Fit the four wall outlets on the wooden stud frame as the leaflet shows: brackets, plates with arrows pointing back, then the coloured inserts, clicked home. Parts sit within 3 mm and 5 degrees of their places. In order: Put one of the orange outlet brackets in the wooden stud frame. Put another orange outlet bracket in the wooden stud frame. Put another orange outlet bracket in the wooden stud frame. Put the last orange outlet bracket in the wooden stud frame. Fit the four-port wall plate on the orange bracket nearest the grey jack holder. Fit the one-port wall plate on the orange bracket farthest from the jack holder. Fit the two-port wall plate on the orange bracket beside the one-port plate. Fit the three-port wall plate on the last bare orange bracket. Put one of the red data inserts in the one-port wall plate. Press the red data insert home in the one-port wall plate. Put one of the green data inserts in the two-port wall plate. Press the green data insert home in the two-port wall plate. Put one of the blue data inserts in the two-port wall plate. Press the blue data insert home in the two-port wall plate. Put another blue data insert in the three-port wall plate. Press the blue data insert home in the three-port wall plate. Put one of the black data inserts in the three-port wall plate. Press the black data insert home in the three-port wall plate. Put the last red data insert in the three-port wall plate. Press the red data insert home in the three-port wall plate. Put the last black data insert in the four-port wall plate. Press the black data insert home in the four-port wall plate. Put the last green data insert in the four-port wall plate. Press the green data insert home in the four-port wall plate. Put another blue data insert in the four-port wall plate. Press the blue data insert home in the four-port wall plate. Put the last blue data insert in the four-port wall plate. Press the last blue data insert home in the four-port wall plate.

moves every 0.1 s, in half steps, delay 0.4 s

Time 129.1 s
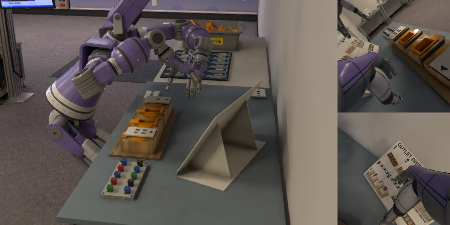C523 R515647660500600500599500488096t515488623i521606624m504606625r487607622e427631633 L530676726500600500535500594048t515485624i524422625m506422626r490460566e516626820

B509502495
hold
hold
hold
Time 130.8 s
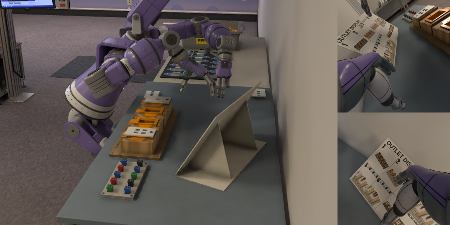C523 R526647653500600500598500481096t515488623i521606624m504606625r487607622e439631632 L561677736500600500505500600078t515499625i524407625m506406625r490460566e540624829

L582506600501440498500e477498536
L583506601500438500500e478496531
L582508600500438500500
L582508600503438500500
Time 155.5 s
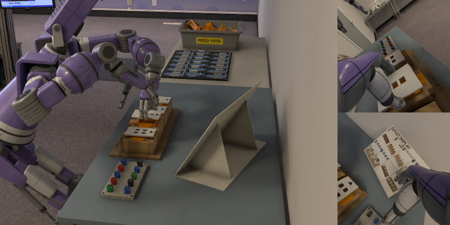C523 R472647618500600500600500506096t515488623i521606624m504606625r487607622e393631576 L476683683499600500516500599066t516495624i524414625m506414626r490457556e451628772

L499516502499502494500
L499522502
L500520500500500497500
L500518500
L502516501
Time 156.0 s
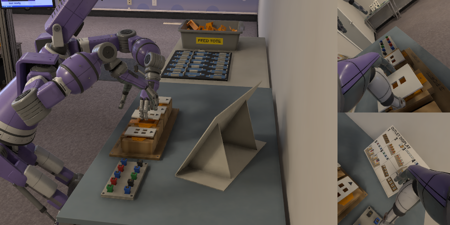C523 R472647618500600500600500506096t515488623i521606624m504606625r487607622e393631576 L476683683499600500517500599066t516495624i524414625m506414626r490457556e451628772

hold
hold
hold
Lt500493500i500503500m500504500
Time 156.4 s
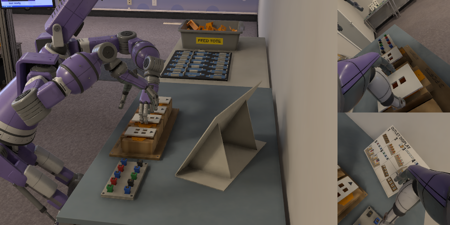C523 R472647618500600500600500506096t515488623i521606624m504606625r487607622e393631576 L476687683501600500517500599066t516495624i524414625m506414626r490457556e451630772

Lt500498500i500501500m500501500
Lt500501500i500499500m500499500
Lt500501500i500499500m500499500
Lt500502500i500498500m500498500
Lt500502500i500497500m500497500
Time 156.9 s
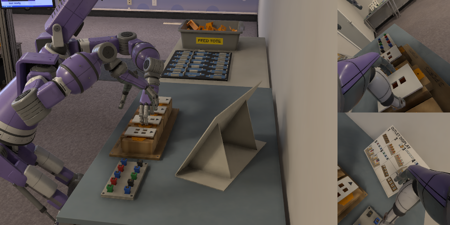C523 R472647618500600500600500506096t515488623i521606624m504606625r487607622e393631576 L476688683501600500517500599066t516495624i524414625m506414626r490457556e451631773

Lt500505500i500494500m500493500r500501502
Lt500503500r500501505
Lr500502506
Lr500502506
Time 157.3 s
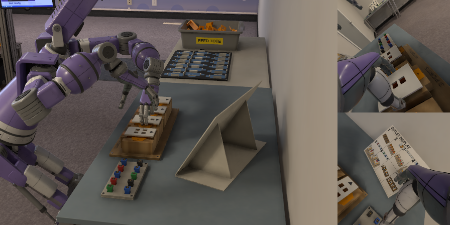C523 R472647618500600500600500506096t515488623i521606624m504606625r487607622e393631576 L476688683501600500517500599070t516497624i524412625m507412626r490457556e451631773

Lr500501505
L500494500499500502500
L503486500500500503500t499497500i500501500m500502499r500500502
L504482501t500496500m500501499
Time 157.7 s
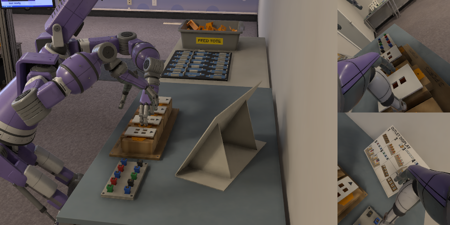C523 R472647618500600500600500506096t515488623i521606624m504606625r487607622e393631576 L476688683501600500517500599079t516501624i524407626m507406626r490459561e451631773

L502482501t500491501i500504501m500503500r500500498
Lt500499500i500501500m500501500r500500501
Lt500502500r500500501
hold
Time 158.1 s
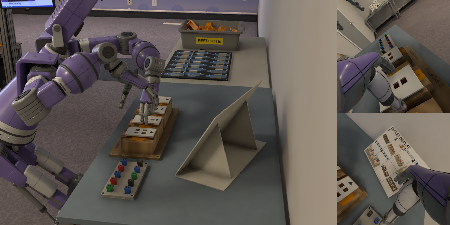C523 R472647618500600500600500506096t515488623i521606624m504606625r487607622e393631576 L477686683500600500517500599077t515499624i524407625m507407625r490460566e451631773

Lt500495500i500503500m500506500
Lt500489500i500509500m500511500
Lt500489500i500511500m500512500
Lt500497500i500509500m500505500
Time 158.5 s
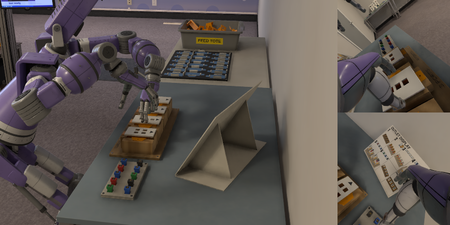C523 R472647618500600500600500506096t515488623i521606624m504606625r487607622e393631576 L477685684500600500517500599074t515497625i524409626m507408625r490460566e451630772

Lt500497500m500503500
Lt500497500m500502500
Lt500501500m499500500
Lt500497500i500503500m500503500r500500499
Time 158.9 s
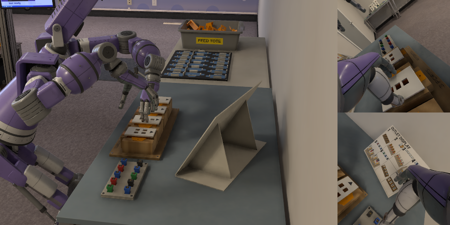C523 R472647618500600500600500506096t515488623i521606624m504606625r487607622e393631576 L477685684500600500517500599054t515488625i524418626m507419625r490460566e451630772

L500502500t500499500i500501500m500501500r499500500
L500508500t500495500i500502500m500502500r500500499
L500514500t500499500i500499500m500499500r500500501
L500518500
L500516500t499501500
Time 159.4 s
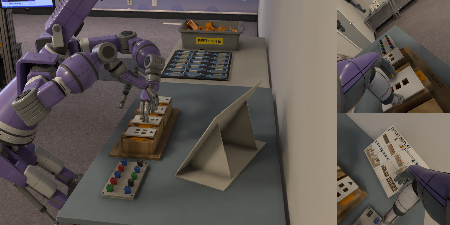C523 R472647618500600500600500506096t515488623i521606624m504606625r487607622e393631576 L477685684500600500517500599048t515486625i524423626m506422625r490460566e451630772

L500516500i500498500
hold
Li500497500
hold
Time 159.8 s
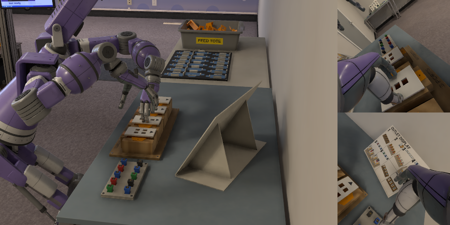C523 R472647618500600500600500506096t515488623i521606624m504606625r487607622e393631576 L477686683500600500517500599047t515484625i524423625m506422625r490460566e451631772

L500504503i500496500
L500482503e499484502
L500458500e498472499
L500440500i500501500e496466502
L500450500
L500478500
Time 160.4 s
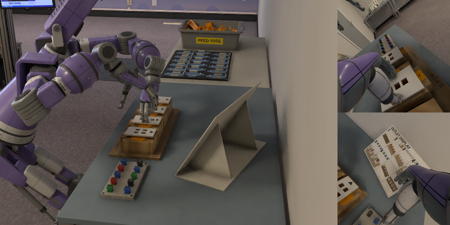C523 R472647618500600500600500506096t515488623i521606624m504606625r487607622e393631576 L477686684500600500517500599048t515484625i524421625m506421625r490460567e451631772

Li500501500
hold
hold
R500494500 L500494500e502520501
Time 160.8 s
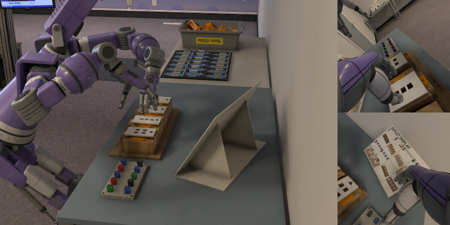C523 R472647618500600500600500506096t515488623i521606624m504606625r487607622e393631576 L477676684500600500517500599049t515485625i524421625m506421625r490460567e451625772

R500482500e500484500 L500480500500502500500e503546500
R500464500e500468500 L500464500e501554493
R499448502e502458501 L500450500e497542485
R499442502e506458502 L500442500e494526478
R500446500501500498500e506460502 L500446500e493516477
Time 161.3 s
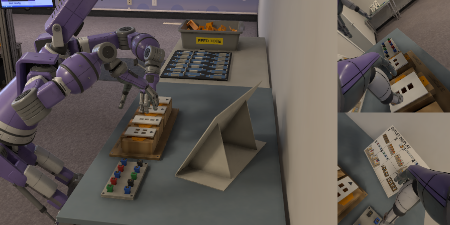C523 R472647618500600500600500506096t515488623i521606624m504606625r487607622e393631576 L476676683500600500517500598048t515485625i524422625m506421625r490460567e451626772

R501456498e504466501 L500456500e493508477
R500466500500500500500e504472501 L500466500e492506478
R500478500e503476500 L500478500e489510476
R502492501499500502500 Le488516480
